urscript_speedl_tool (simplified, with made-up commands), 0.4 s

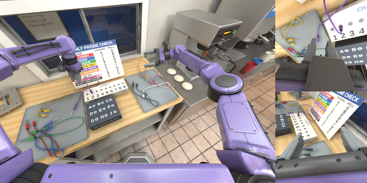R 56 365 571, -96 28 9, 0 -30 95, 94. L -389 421 429, -19 97 -14, 97 16 -19, 27. Base. Head 0 52. Camera 595, 0 78 62, 100 0 0

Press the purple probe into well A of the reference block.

right: speedl(in_tool([0.000, 0.000, 0.000, 0.00, 0.00, 0.00]), a=5)
right: rq_move(0)
left: speedl(in_tool([0.001, -0.014, 0.046, -0.15, -0.74, 0.41]), a=5)
left: rq_move(182)
set_base([0.000, 0.000, 0.000])
set_head([0.00, 0.00])
